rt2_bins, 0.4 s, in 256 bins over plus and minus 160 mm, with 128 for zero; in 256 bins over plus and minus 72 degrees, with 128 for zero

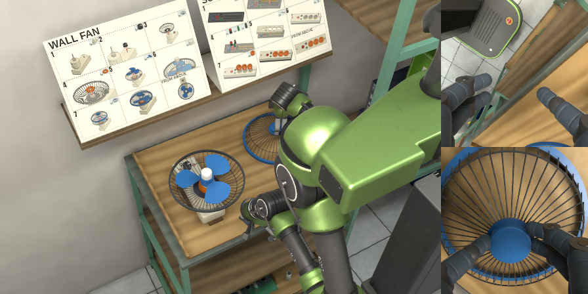R 634 -94 933, 0 1 -100, -86 51 0, 40, tips 0 -34 144, 12 21 147, -12 25 146. L 262 204 998, 1 -22 -98, 85 51 -11, 51, tips 0 35 146, 12 -34 147, -12 -34 146. Base. Camera -407 675 2354, 57 -29 -77, -47 -88 -1

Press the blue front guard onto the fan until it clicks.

0 112 144 159 130 127 122 204 128 128 128 128 128 128 128 128 128 128 128 128 128 128 128 151 128 128 128 128 128 128 128 128 128 128 128 128
